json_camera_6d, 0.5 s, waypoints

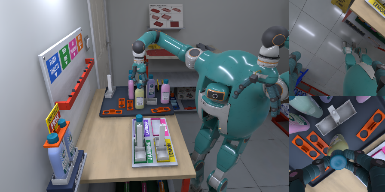R -32 -67 1195, 0 88 47, 82 27 -51, 20, tips 0 -18 144, 12 19 145, -12 18 146. L 403 26 712, 0 88 48, -58 -39 71, 126, tips 0 75 145, 12 -74 147, -12 -74 147. Base. Camera 676, 0 -88 -47
{"right": {"position": [-0.032, -0.067, 1.195], "rotation": [0.578, -0.383, 0.720, 0.816, 0.275, -0.509], "gripper": 0.020, "thumb": [0.000, -0.018, 0.144], "index": [0.012, 0.019, 0.145], "middle": [-0.012, 0.018, 0.146]}, "left": {"position": [0.403, 0.026, 0.712], "rotation": [-0.812, 0.276, -0.514, -0.583, -0.387, 0.714], "gripper": 0.126, "thumb": [0.000, 0.075, 0.145], "index": [0.012, -0.074, 0.147], "middle": [-0.012, -0.074, 0.147]}, "base": [0.000, 0.000, 0.000]}

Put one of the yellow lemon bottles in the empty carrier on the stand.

{"right": {"position": [-0.030, -0.100, 1.170], "rotation": [0.605, -0.374, 0.703, 0.796, 0.288, -0.533], "gripper": 0.005, "thumb": [0.000, 0.007, 0.131], "index": [0.012, 0.000, 0.138], "middle": [-0.012, -0.003, 0.137]}, "left": {"position": [0.403, 0.026, 0.712], "rotation": [-0.812, 0.276, -0.514, -0.583, -0.387, 0.714], "gripper": 0.126, "thumb": [0.000, 0.075, 0.145], "index": [0.012, -0.074, 0.147], "middle": [-0.012, -0.074, 0.147]}, "base": [0.000, 0.000, 0.000]}
